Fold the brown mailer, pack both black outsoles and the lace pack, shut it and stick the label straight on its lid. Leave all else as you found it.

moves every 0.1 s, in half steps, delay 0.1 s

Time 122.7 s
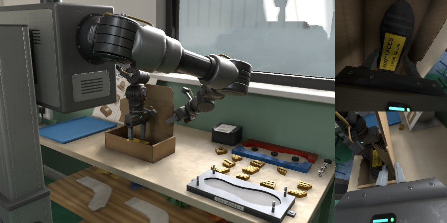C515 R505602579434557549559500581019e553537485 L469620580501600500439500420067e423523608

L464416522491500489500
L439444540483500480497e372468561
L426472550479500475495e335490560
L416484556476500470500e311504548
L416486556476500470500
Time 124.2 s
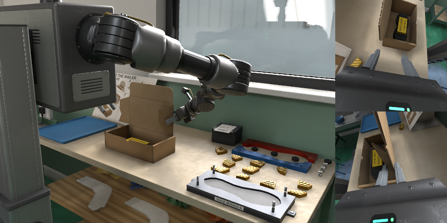C515 R505602579434558549559499581019e553537485 L432601629561564454440500420060e349523619

R503500505500502500490 L581504571491500489500
R505500510500502500490 L587504558492500491500
R504500508500502500491 L581504515
R499500502500500500496 L566502468e521506498
R498500499 L530502442e468504496
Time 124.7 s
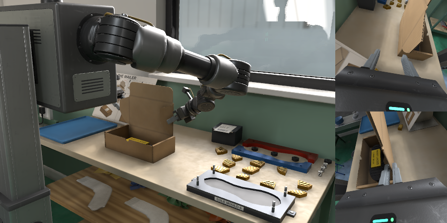C515 R506602580434557549560500580006e553537486 L452602638565557450439500421060e372528621

L495498442e441502494
L481498440e435502494
L486498437
R499500502500502500506 L501498437
L513500443501500498496
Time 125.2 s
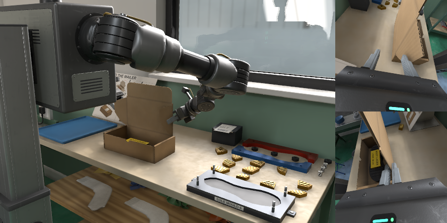C515 R505602580434558548559500581007e553537486 L450602623565558451440500420060e359529620

L528500450
L538500459498500499480
L541500469
L539500476498500499477
L535500482
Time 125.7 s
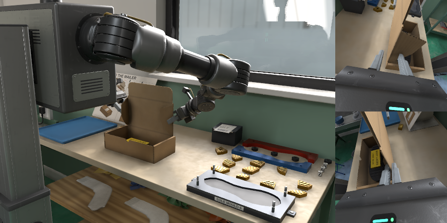C515 R506602580435558549560500580006e553537486 L457602614565557450439500421027e361531620

R496500501500500500513 L529498488500498500482
R495500494 L523498494
R495500490 L516500497500500500496
R497500489 L510500501
L508500502
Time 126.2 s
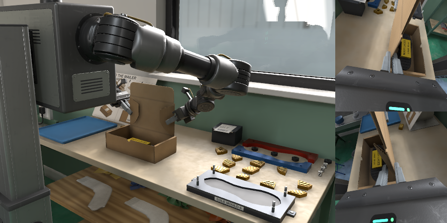C515 R505602579435558549560500580019e553537485 L461602613565557451440500420006e364532620

R498500499500500500497
R498500499500500500509 L503500503500500500497
hold
hold
L502500501501498498507
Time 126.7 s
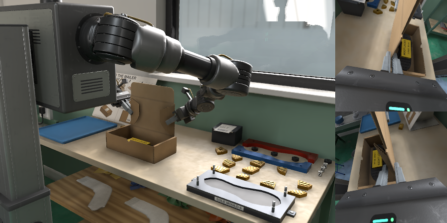C515 R505602578435558549560500580019e554537484 L462602613565557450439500421005e365532620

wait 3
L502500501500498500500
hold
hold
L508500494500500500528
L514500490500500500540
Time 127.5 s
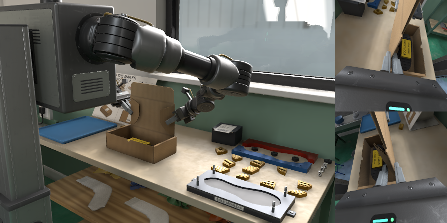C515 R505602578435558549560500580019e554537484 L462602613565557450439500421006e365532620

L504500493500500500540
L484500505500498500540
L456500528
L440494544
L451466556503500503500
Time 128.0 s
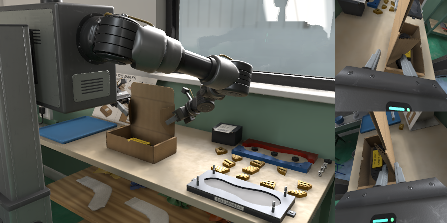C515 R505602578435558549560500580019e554537484 L458602615565557450439500420060e361531620

L477434554505500506500
L501412551506500508500
R500500500 L511406545507500511500e522428515
L519400539509502511500
L528402530508502513500
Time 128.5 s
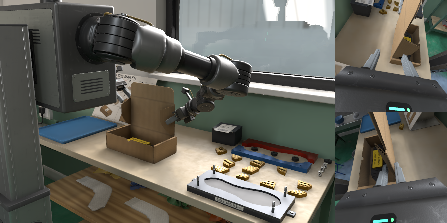C515 R505602578435558549560500580019e553537484 L454584628562563453440500420060e363515622

L546416506508500513500
L567432479510500514500
L581452456510500514500
R502500501500500500491 L585468443509500511500
R507500504500502500491 L587484435506500508500e571484495
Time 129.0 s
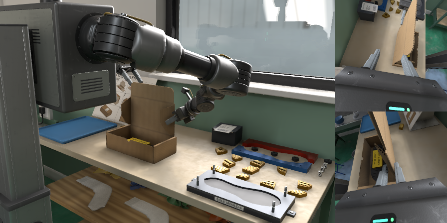C515 R505602578435558549560500580019e553537485 L469566625554574459439500420060e377505623

R510500507500502500491 L585494434506500508500e576486492
R509500505500500500494 L586500432504500508500
L588500431505500506500
L588500433505500504500
L584500432505500506500
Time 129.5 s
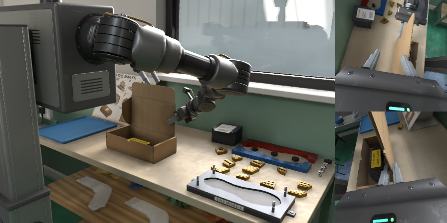C515 R506602580435558549560500580007e553537485 L491565609549579462439500420060e398503620

L580500424505500506500
L568500423505500506500
L534502437505500506500e543490482
L499504456505500504503
L478508470503500503500
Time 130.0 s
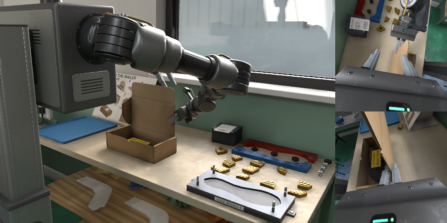C515 R506602579434557549560500580006e553537485 L506565592545583466439500420059e412501615

R499500502500502500500 L473514471501500503507
L477524474503500505500
L480534475503500505503
L482542476503502505500
R505496506 L483550480503500505500
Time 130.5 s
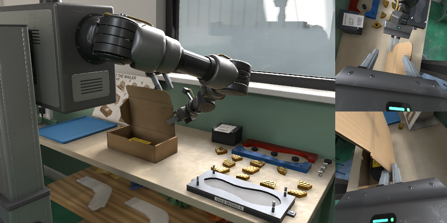C515 R506602579435558549560499580009e553538485 L501569585543584468440500420068e410504616

L484554485505500506500
L487556488505500506490
L490550491505500504500
L492542493505500504500
L495528496
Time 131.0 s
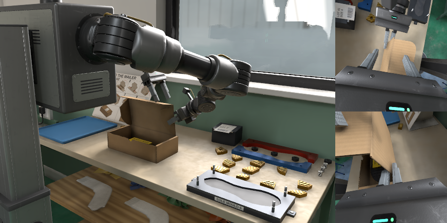C515 R506602579435558549560499580008e553537485 L498579581540586469440499420058e411509616

hold
hold
L497508501502502501500
hold
hold
hold
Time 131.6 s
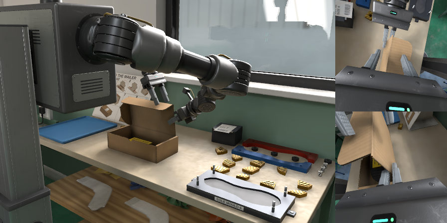C515 R506602579435558549560499580008e553537485 L498581580539587470439500420058e412510615

R501498504510500495526
R501498504518500489540
R508498496514500490540
R518502483506500495540 L498506499502500501493
R537502468500500500528e518488468 L493514487504498501500
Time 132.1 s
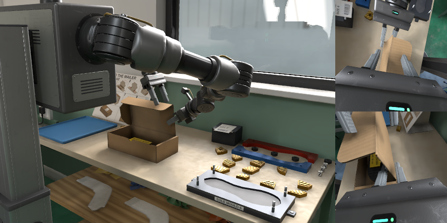C515 R507602579438557554559488580037e555538481 L498581580539587470439500421058e412510615

R554506460497500501493e520484462 L487522475503498503494
R560516477495500496500 L480530469505498506500
R557532499490502491460 L482532469506498506500e510504495
R547544523485502487469 L482534471511500504500
R535552536483502486471 L481534473516500501503
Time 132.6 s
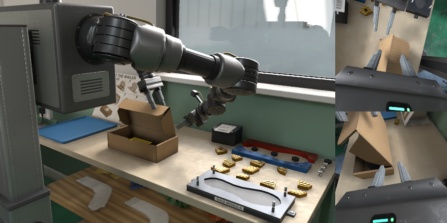C515 R520606574441562552559490580021e556535482 L493586574536590474441500420053e413511615

R508562542486502490500 L479540473519500500500
R483572541490502493500 L481544473520498498500
R462574534 L487532481515498498500
R455566530497500497500 L495516494507500498500
R465544518 L501506503503500499500
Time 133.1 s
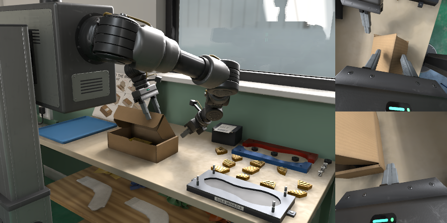C515 R518622583445570546559493580000e544542497 L489593567536592486441511420056e417514613

R480524511
hold
R497504501
hold
hold
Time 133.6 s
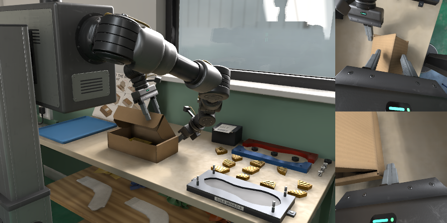C515 R514627585446571546559493580000e541544499 L489593567537592486441512420056e417514613

hold
R496500499
R491500495500498500500 L501508503503500499500
R492500493 L498522499509498497500
R494500494 L494540494516496495503
L492548491521496494500
